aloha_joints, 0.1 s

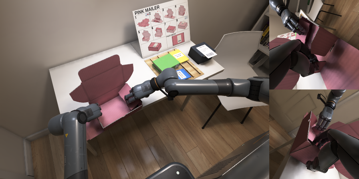R joints 31 41 -55 107 56 -35 -35, 540 23 831, 38 21 -90, 6 97 25, 55, tips 17 17 123, 28 90 124, 6 86 125, -13 40 64. L joints 6 37 -8 106 68 -65 -87, 565 245 827, 54 -1 -84, 2 100 0, 0, tips 17 -39 123, 24 -52 124, 6 -53 124, -13 -53 120. Torso joints 659. Base. Camera 167 225 1501, 52 -28 -81, -48 -88 0
[0.099, 0.646, -0.147, 1.855, 1.190, -1.131, -1.522, 0.00, 0.017, -0.039, 0.123, 0.024, -0.052, 0.124, 0.006, -0.053, 0.124, -0.013, -0.053, 0.120, 0.550, 0.709, -0.963, 1.869, 0.980, -0.603, -0.602, 0.57, 0.017, 0.017, 0.123, 0.028, 0.090, 0.124, 0.006, 0.086, 0.125, -0.013, 0.040, 0.064, 0.659, 0.000, 0.000, 0.000]

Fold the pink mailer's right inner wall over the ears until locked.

[0.102, 0.641, -0.151, 1.838, 1.189, -1.126, -1.526, 0.00, 0.024, -0.066, 0.110, 0.023, -0.039, 0.117, 0.006, -0.040, 0.118, -0.013, -0.049, 0.118, 0.469, 0.671, -0.923, 1.904, 0.783, -0.664, -0.402, 0.67, 0.017, 0.007, 0.123, 0.029, 0.095, 0.124, 0.006, 0.089, 0.124, -0.013, 0.040, 0.065, 0.659, 0.000, 0.000, 0.000]
